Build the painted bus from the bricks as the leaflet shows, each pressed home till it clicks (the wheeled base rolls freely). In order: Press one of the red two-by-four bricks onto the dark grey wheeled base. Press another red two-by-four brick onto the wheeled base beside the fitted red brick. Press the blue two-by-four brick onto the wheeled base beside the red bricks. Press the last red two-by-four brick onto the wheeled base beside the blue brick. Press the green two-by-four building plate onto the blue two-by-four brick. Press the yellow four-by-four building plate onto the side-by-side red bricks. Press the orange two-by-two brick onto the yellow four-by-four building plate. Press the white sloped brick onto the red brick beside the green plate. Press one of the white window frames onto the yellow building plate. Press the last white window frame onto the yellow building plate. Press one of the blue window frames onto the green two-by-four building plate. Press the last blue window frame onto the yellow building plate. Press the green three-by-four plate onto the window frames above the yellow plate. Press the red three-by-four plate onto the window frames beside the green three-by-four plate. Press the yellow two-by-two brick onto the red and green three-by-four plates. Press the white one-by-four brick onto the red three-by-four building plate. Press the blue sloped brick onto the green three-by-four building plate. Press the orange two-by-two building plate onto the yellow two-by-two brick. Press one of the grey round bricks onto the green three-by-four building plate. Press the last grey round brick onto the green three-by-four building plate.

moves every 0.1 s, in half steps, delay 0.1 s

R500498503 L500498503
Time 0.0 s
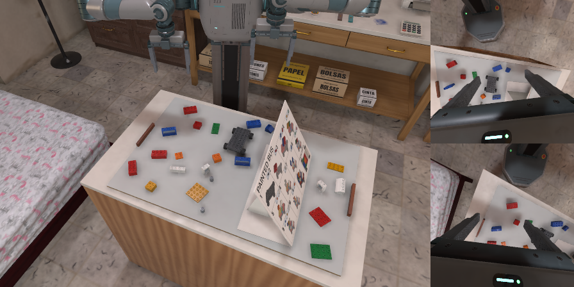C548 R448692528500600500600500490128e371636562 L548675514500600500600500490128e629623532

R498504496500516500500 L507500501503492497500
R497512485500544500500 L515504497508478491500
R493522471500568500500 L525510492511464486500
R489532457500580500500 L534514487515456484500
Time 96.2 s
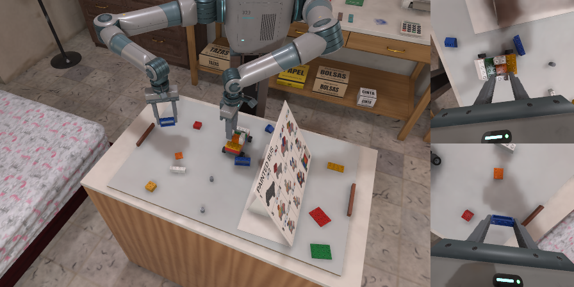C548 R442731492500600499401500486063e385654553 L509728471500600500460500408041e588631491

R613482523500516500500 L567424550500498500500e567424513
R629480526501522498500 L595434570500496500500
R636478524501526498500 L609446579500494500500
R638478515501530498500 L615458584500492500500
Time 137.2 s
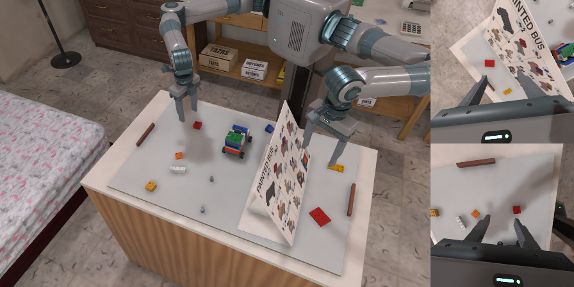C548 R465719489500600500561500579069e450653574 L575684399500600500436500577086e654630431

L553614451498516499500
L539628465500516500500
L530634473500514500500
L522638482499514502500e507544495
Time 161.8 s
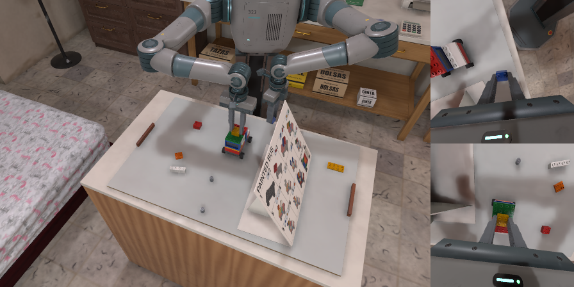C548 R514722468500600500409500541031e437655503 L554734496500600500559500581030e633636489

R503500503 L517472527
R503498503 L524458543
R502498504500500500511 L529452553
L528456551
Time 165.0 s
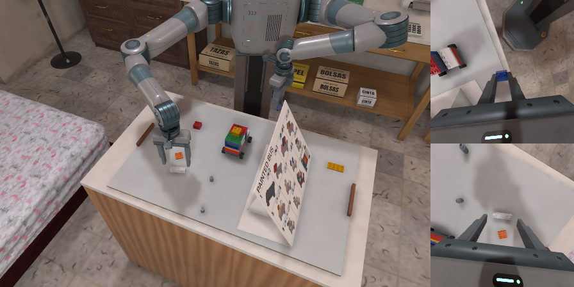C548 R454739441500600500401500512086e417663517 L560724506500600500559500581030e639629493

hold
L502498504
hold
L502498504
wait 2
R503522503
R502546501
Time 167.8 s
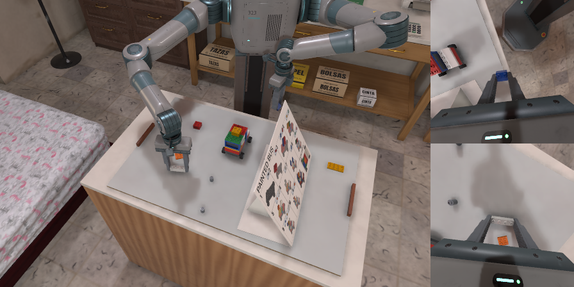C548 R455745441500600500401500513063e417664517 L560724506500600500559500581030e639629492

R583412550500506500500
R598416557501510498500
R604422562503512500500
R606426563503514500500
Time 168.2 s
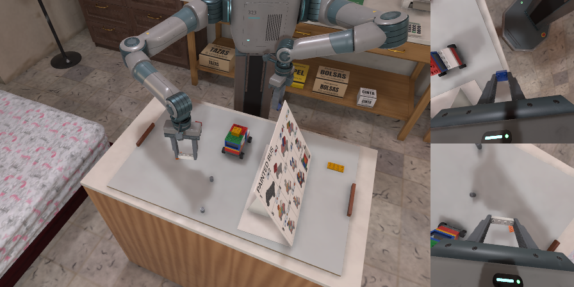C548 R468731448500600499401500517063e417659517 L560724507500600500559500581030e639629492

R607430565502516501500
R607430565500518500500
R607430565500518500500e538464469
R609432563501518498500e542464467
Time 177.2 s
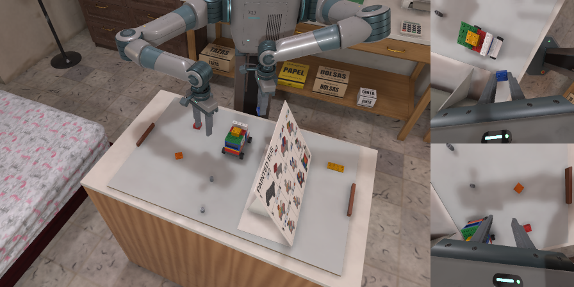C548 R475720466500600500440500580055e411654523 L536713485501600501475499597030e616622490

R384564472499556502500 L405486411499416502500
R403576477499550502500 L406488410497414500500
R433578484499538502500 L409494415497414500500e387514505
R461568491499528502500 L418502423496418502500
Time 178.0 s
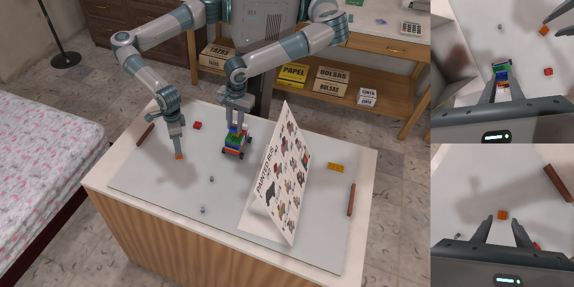C548 R453738460500600500476500597055e405661530 L511714461500600500411500545030e589627491

L500506500
hold
hold
hold
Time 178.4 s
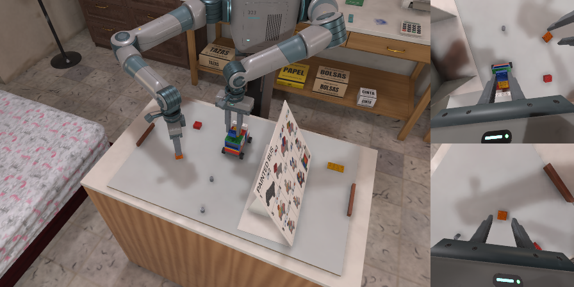C548 R453738460500600500476500597055e405661530 L510716460500600500409500541030e588628491

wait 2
R504498501
hold
R504496501
hold
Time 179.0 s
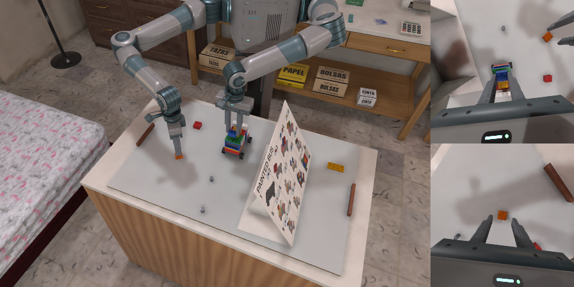C548 R453738460500600500476500597055e405661530 L510716460500600500409500541030e588628491

hold
R502522501 L503514503
R500548503500502500500 L504528501
R500562503 L503532503
R502560501 L503524503
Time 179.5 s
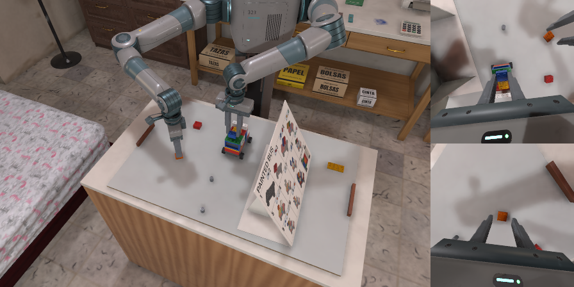C548 R453744460500600500476500597055e406664529 L510719460500600500409500541030e588630490

R503542503 L503516505
R503526503 L503512505
L507508504
R500502503500500500460 L509506502
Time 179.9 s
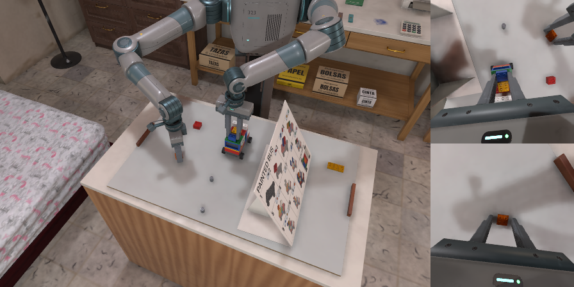C548 R453750460500600500477500597055e406667529 L511722461500600500409500541030e588631490

R502498501500500500460 L507504501
R502498501500500500460 L502504501
R502498501500500500490 L502512501498500499500
R502498501500500500490 L502520501
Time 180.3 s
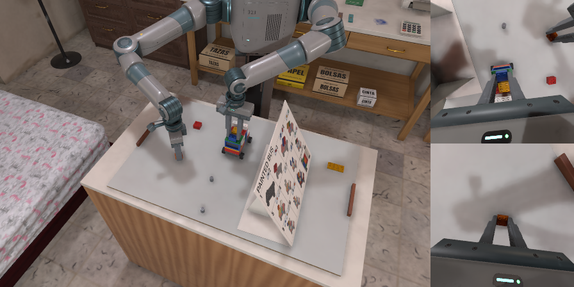C548 R453750460500600500477500597031e406667529 L511722460500600500409500541030e588631490

R502498501500500500490 L502520504
R502496501
R502482501
R502462501
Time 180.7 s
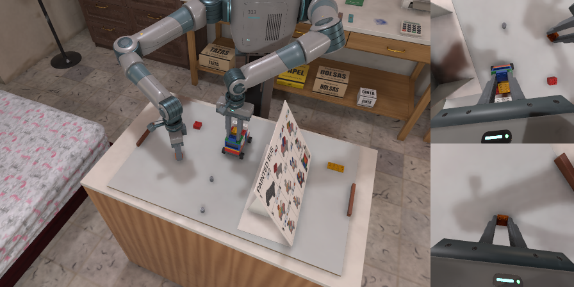C548 R453750460500600500476500597031e407667529 L511723461500600500409500541030e588632490

R502428501
R502404501e496454499
R503418500e496464502
R502450501e501474496
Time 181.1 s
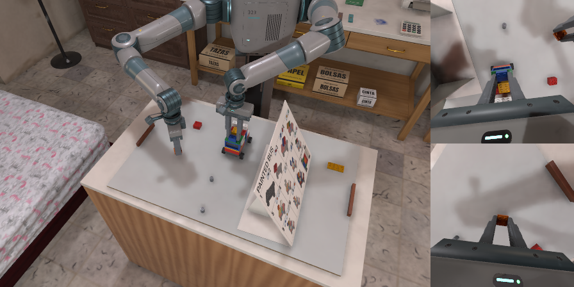C548 R453738460500600500477500597031e405661530 L511723461500600500409500541030e588632490

Re503492497 Le493508499
hold
hold
hold
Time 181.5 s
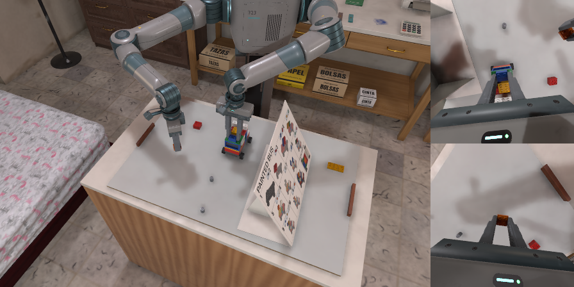C548 R453735460500600500477500597031e405660530 L511723460500600499409500541030e588631490

hold
hold
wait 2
L503506503
L503500503
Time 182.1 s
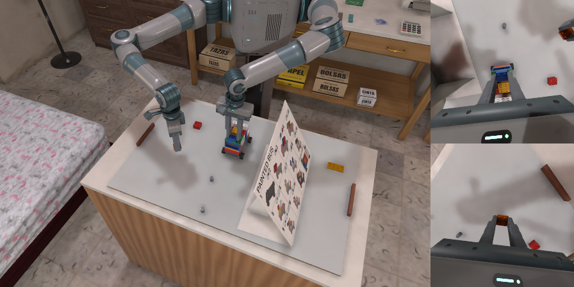C548 R453735460500600500476500597031e405660530 L511723460500600499409500541030e588631490

L503498503
L503498503500500500511
R503496503
L503492505
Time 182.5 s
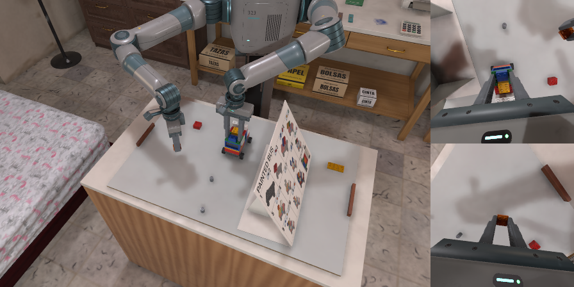C548 R453736460500600500477500597031e405660530 L511723460500600500409500541041e588631490

L505468509
L512444517
L534438546
R507496504 L557446578500500500539
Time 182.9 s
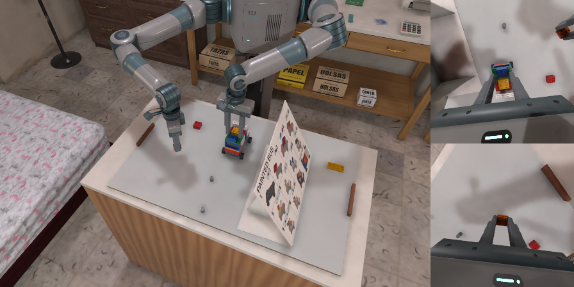C548 R453735460500600500476500597031e405660530 L512717463500600499409500541041e591626491

R529486506500494500500 L578466603
R558474509499484502500 L587480618
R588460513499470502500 L590490623
R611452516500458500500 L592496625
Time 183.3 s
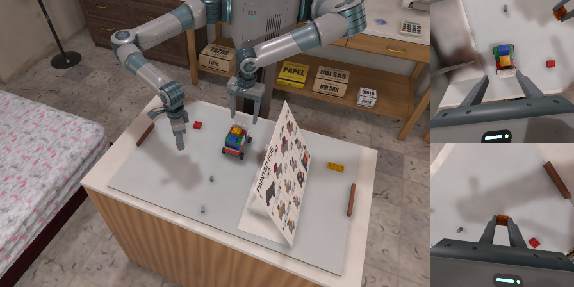C548 R460732461500600500470500595031e407659527 L525713480500600499409500541080e605616492

R625446517500446500500 L593500626e574460517
R633442518501436498500 L592502625e567462519
R636442521501430498500 L590502620e562464519
R636442521500426500500 L585502614e554470519
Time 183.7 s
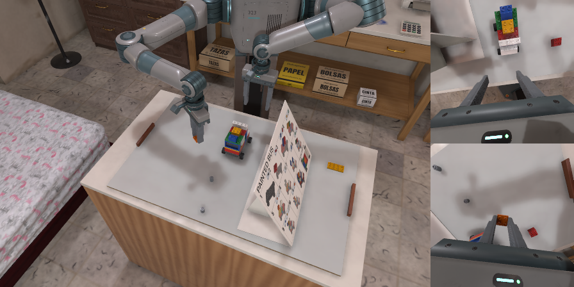C548 R481724463500600500440500580031e416655518 L539713499500600499409500541080e616609496

R634442519500428500500 L571502597
R636446521500434500500 L556502577
R633452518500444500500e589470439 L536500550
R623464518500456500500 L520500526
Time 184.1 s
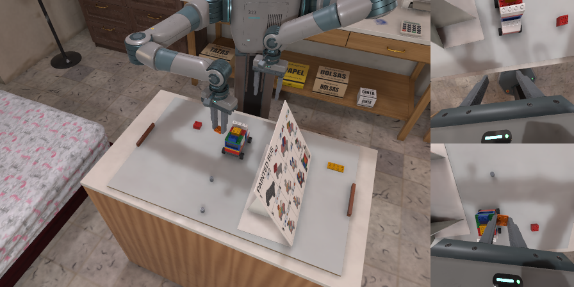C548 R502715466500600500415500553031e429651508 L549713512500600499409500541080e622605498

R592490514500472500500
R559514510501484498500
R531520507
R512514505
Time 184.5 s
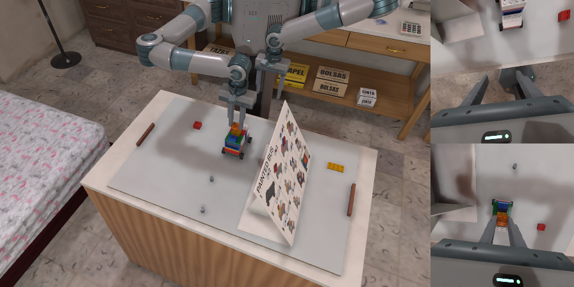C548 R514715467500600500409500541031e437650502 L550713513500600499409500541080e623605498

hold
hold
hold
hold
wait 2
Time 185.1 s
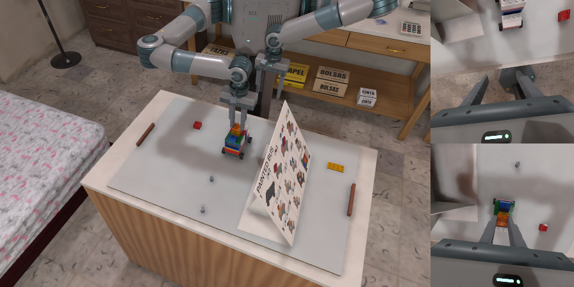C548 R514716467500600500409500541031e437651502 L550713513500600500409500541080e623605498

R500500503
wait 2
R499506502
R497512503
R497516503
R500516503
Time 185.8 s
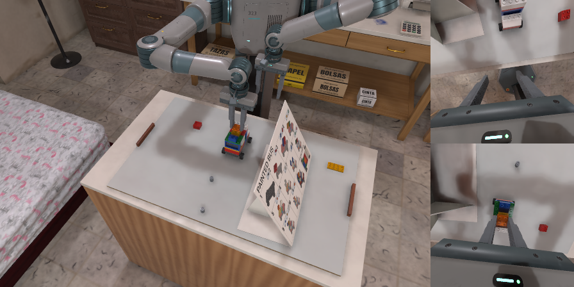C548 R514718467500600500409500541031e437652503 L550713513500600500409500541080e623605498

R497512503
hold
R499504504
R500508503
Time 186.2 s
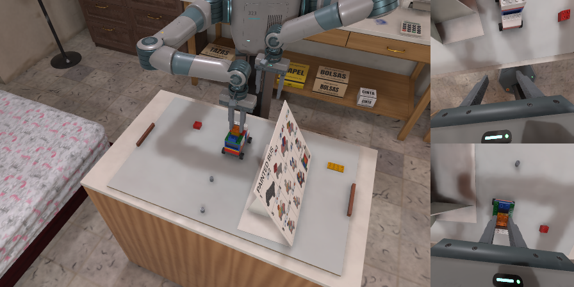C548 R514719467500600500409500541031e436652503 L550713513500600500409500541080e623605498

R500516503
R500522503
R500524503
R500518503
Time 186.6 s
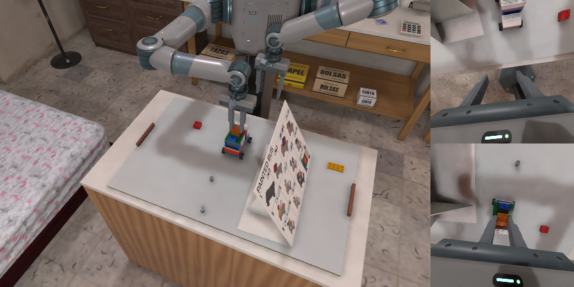C548 R514720467500600500409500541031e437653503 L550713513500600500409500541080e623605498

hold
hold
hold
hold
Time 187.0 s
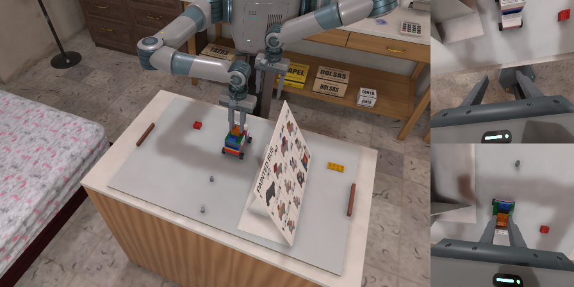C548 R514720467500600500409500541031e437653503 L550713513500600500409500541080e623606498

hold
R500508503
R500502503
R500500503
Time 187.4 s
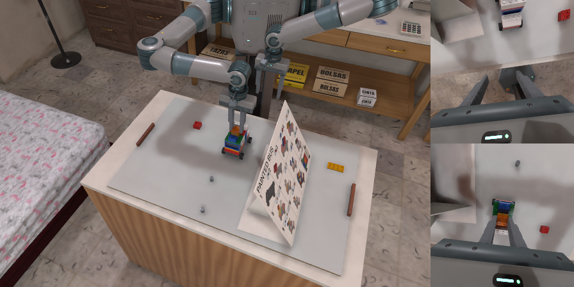C548 R514720467500600500409500541031e437653503 L550713513500600500409500541080e623606498

R502498504500500500510
hold
hold
hold
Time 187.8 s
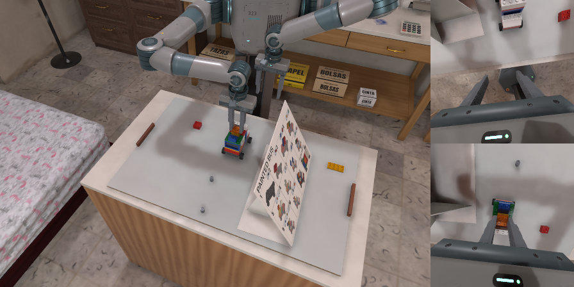C548 R514720467500600500409500541031e437653503 L550713513500600500409500541080e623605498

R500498503
hold
hold
hold
R502496501
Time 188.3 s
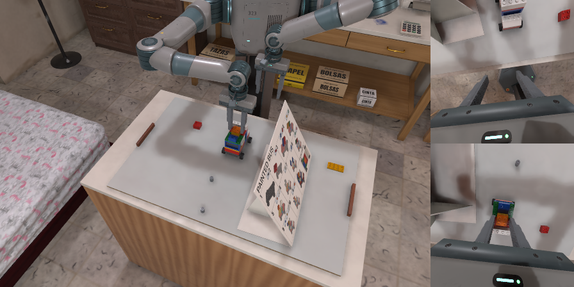C548 R514720468500600500409500541041e436653503 L550713513500600500409500541080e623605498

R498476496
R493458486500498500500
R475458458500494500500
R455476429500490500497
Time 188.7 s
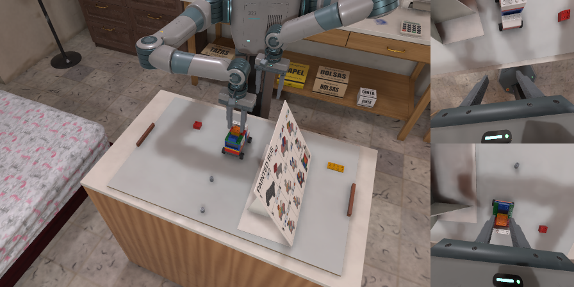C548 R512716465500600500408500540041e436651503 L550713513500600500409500541080e623605498

R438498405499486502500
R431516395499482502500
R431530392499480502500
R433540393499476502500
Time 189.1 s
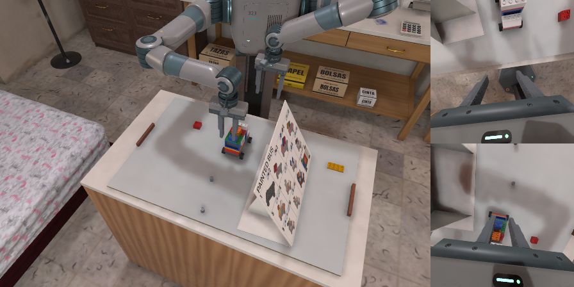C548 R502717449500600501405500532038e437652503 L550713513500600500409500541080e623605498

R434552397497476500500
R438562402497474500500
R446574417497476500500
R458582435497478500500
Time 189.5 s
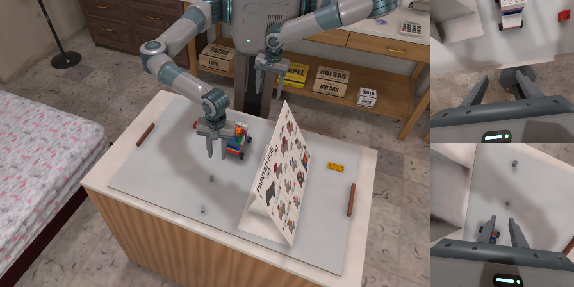C548 R492726433501600501402500518038e440657501 L550713513500600500409500541080e623605498

R472578459496484502500
R483566476497488503500
R493542489
hold
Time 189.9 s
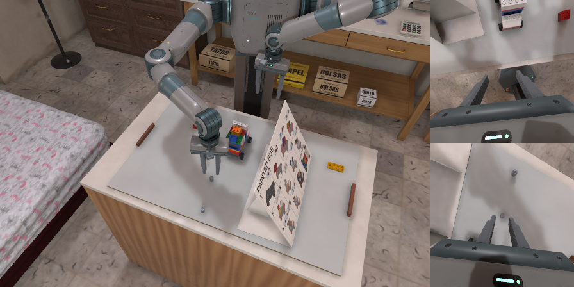C548 R488737427500600501401500511038e443663499 L550713513500600500409500541080e623605498

R500506500
hold
hold
hold
R500522503
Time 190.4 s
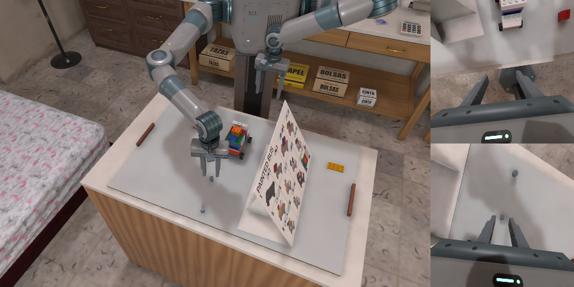C548 R488739427499600500401499510038e444664499 L550713513500600500409500541080e623605498

R502546504498500499500
R502556504e510524498
R503550503e514524496
R502532501
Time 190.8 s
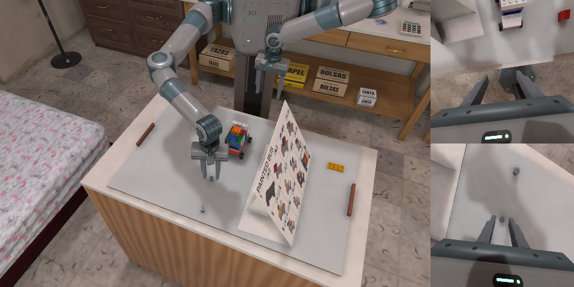C548 R488745427500600500401500510038e444667499 L550713513500600500409500541080e623605498

R502520504
hold
R502502501500500500462
R502498501
